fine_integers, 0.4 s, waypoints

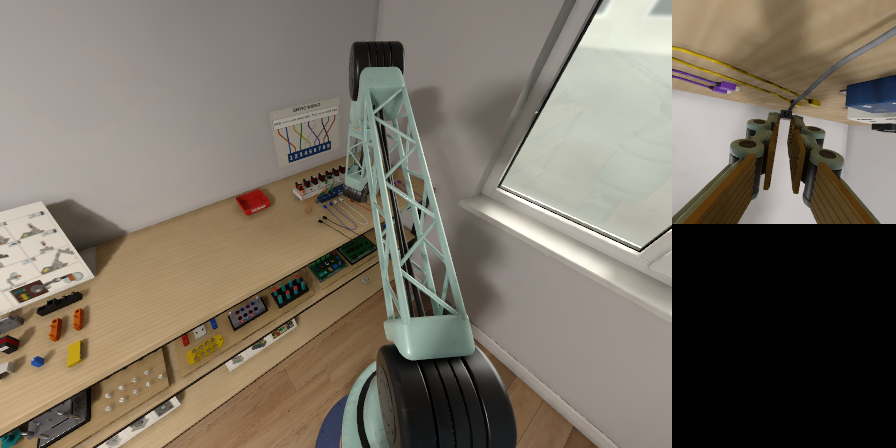R 803 -678 63, 43 -83 -35, 89 46 1, 11. Base. Camera 47 160 752, 59 -44 -68, -60 -80 0
80254,-67803,6298,10445,17033,-7169,1073,0,0,0

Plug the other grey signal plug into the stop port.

82337,-67502,11577,15510,16072,-7489,0,1,-13,1
